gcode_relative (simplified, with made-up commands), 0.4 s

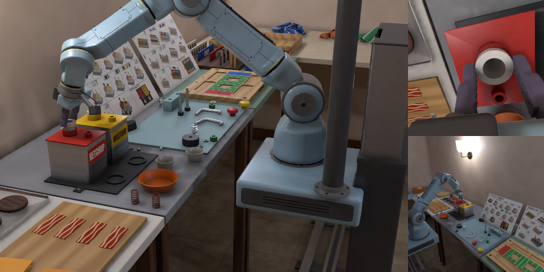R 658 257 163, 31 0 -95, -1 -100 0, 37. Base. Camera -178 1432 688, 32 -87 -38, -94 -34 -1

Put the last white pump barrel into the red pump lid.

G91 G1 X0.2 Y0.0 Z-10.1 A0.0 B0.0 C0.0 S28.5
